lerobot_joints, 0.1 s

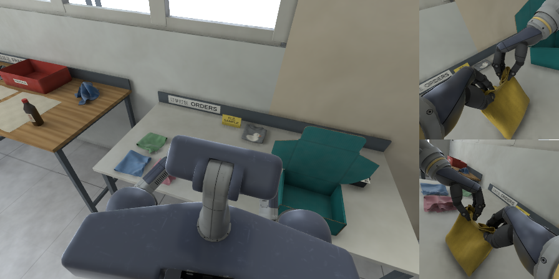R joints -4 26 2 99 39 -78 -16, 535 -37 134, 11 45 -88, 81 47 34, 3, tips 15 40 123, 21 58 125, 4 57 125, -13 53 122, -28 55 109. L joints 44 45 -68 99 58 -53 8, 534 33 133, 11 -46 -88, -81 47 -34, 1, tips 16 -39 123, 21 -54 124, 4 -56 124, -12 -52 122, -28 -54 109. Torso joints 546. Base. Camera -181 -3 923, 75 7 -66, 13 -99 4
{"right_j1.pos": -3.8, "right_j2.pos": 25.7, "right_j3.pos": 1.9, "right_j4.pos": 98.9, "right_j5.pos": 39.2, "right_j6.pos": -78.0, "right_j7.pos": -16.4, "right_grip.pos": 3, "right_thumb_x.pos": 15.2, "right_thumb_y.pos": 39.8, "right_thumb_z.pos": 122.9, "right_index_x.pos": 21.1, "right_index_y.pos": 57.7, "right_index_z.pos": 124.6, "right_middle_x.pos": 3.7, "right_middle_y.pos": 57.2, "right_middle_z.pos": 124.7, "right_ring_x.pos": -12.5, "right_ring_y.pos": 53.3, "right_ring_z.pos": 121.8, "right_little_x.pos": -27.5, "right_little_y.pos": 55.3, "right_little_z.pos": 109.5, "left_j1.pos": 44.0, "left_j2.pos": 45.2, "left_j3.pos": -68.5, "left_j4.pos": 98.8, "left_j5.pos": 57.9, "left_j6.pos": -52.5, "left_j7.pos": 8.2, "left_grip.pos": 1, "left_thumb_x.pos": 15.7, "left_thumb_y.pos": -38.8, "left_thumb_z.pos": 122.6, "left_index_x.pos": 21.4, "left_index_y.pos": -54.3, "left_index_z.pos": 124.3, "left_middle_x.pos": 3.7, "left_middle_y.pos": -55.5, "left_middle_z.pos": 124.2, "left_ring_x.pos": -12.2, "left_ring_y.pos": -52.0, "left_ring_z.pos": 121.5, "left_little_x.pos": -27.8, "left_little_y.pos": -53.9, "left_little_z.pos": 109.1, "t1.pos": 545.8, "forward.pos": 0.0, "left.pos": 0.0, "turn_left.pos": 0.0}

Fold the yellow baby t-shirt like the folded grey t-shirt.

{"right_j1.pos": -3.8, "right_j2.pos": 26.0, "right_j3.pos": 1.9, "right_j4.pos": 98.3, "right_j5.pos": 39.2, "right_j6.pos": -77.9, "right_j7.pos": -16.6, "right_grip.pos": 0, "right_thumb_x.pos": 15.4, "right_thumb_y.pos": 43.8, "right_thumb_z.pos": 121.7, "right_index_x.pos": 20.9, "right_index_y.pos": 55.2, "right_index_z.pos": 123.7, "right_middle_x.pos": 3.9, "right_middle_y.pos": 56.7, "right_middle_z.pos": 124.7, "right_ring_x.pos": -12.5, "right_ring_y.pos": 53.2, "right_ring_z.pos": 121.8, "right_little_x.pos": -27.6, "right_little_y.pos": 55.3, "right_little_z.pos": 109.5, "left_j1.pos": 43.6, "left_j2.pos": 45.4, "left_j3.pos": -68.3, "left_j4.pos": 98.1, "left_j5.pos": 58.2, "left_j6.pos": -52.3, "left_j7.pos": 7.9, "left_grip.pos": 0, "left_thumb_x.pos": 15.8, "left_thumb_y.pos": -41.3, "left_thumb_z.pos": 121.8, "left_index_x.pos": 21.1, "left_index_y.pos": -52.0, "left_index_z.pos": 123.4, "left_middle_x.pos": 3.7, "left_middle_y.pos": -55.4, "left_middle_z.pos": 124.2, "left_ring_x.pos": -12.2, "left_ring_y.pos": -52.3, "left_ring_z.pos": 121.5, "left_little_x.pos": -27.9, "left_little_y.pos": -54.3, "left_little_z.pos": 109.1, "t1.pos": 545.8, "forward.pos": -0.4, "left.pos": 0.0, "turn_left.pos": 0.0}
